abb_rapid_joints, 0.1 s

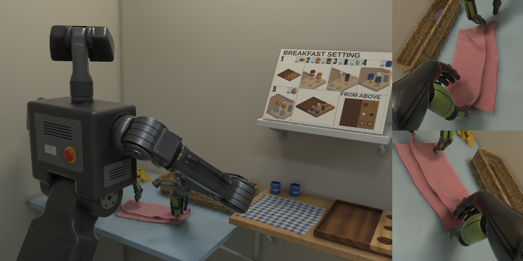R joints 46 40 -78 111 35 -52 30, 409 -54 43, 0 0 -100, 69 72 0, 26, tips 15 26 124, 21 67 125, 4 67 126, -13 68 122, -27 70 109. L joints 84 58 -126 119 25 -29 61, 390 181 55, -1 -1 -100, -78 63 0, 60, tips 15 -9 124, 21 -84 126, 4 -84 125, -13 -84 122, -28 -87 109. Torso joints 474. Base. Camera -708 -872 707, 81 53 -23, 55 -83 2
T_ROB_R: MoveAbsJ [45.7,39.6,-78.2,110.5,35.4,-51.7,29.6], vmax, fine, tool0;
T_ROB_R: g_MoveTo 26.0;
T_ROB_R: Set_thumb [15.0,26.2,124.4];
T_ROB_R: Set_index [20.9,67.5,125.3];
T_ROB_R: Set_middle [4.1,66.9,125.6];
T_ROB_R: Set_ring [-12.6,67.6,121.7];
T_ROB_R: Set_little [-27.5,69.5,109.5];
T_ROB_L: MoveAbsJ [83.6,57.6,-126.1,118.9,25.2,-29.4,60.8], vmax, fine, tool0;
T_ROB_L: g_MoveTo 60.0;
T_ROB_L: Set_thumb [15.2,-9.1,124.5];
T_ROB_L: Set_index [21.1,-83.9,125.6];
T_ROB_L: Set_middle [4.1,-84.3,125.3];
T_ROB_L: Set_ring [-12.7,-84.5,121.6];
T_ROB_L: Set_little [-27.8,-86.7,109.4];
Set_torso [474.1];
Set_base [0.0,0.0,0.0];

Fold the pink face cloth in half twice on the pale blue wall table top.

T_ROB_R: MoveAbsJ [46.5,39.9,-79.4,110.4,36.1,-49.7,25.9], vmax, fine, tool0;
T_ROB_R: g_MoveTo 24.7;
T_ROB_R: Set_thumb [15.2,26.9,124.2];
T_ROB_R: Set_index [20.9,67.1,125.4];
T_ROB_R: Set_ring [-12.5,67.7,121.7];
T_ROB_R: Set_little [-27.4,69.7,109.5];
T_ROB_L: MoveAbsJ [82.3,58.0,-125.2,120.6,22.7,-32.1,61.7], vmax, fine, tool0;
T_ROB_L: g_MoveTo 36.7;
T_ROB_L: Set_thumb [15.2,-21.9,124.5];
T_ROB_L: Set_index [21.1,-72.0,125.6];
T_ROB_L: Set_middle [4.1,-71.9,125.3];
T_ROB_L: Set_ring [-12.7,-72.0,121.6];
T_ROB_L: Set_little [-27.7,-75.2,109.4];
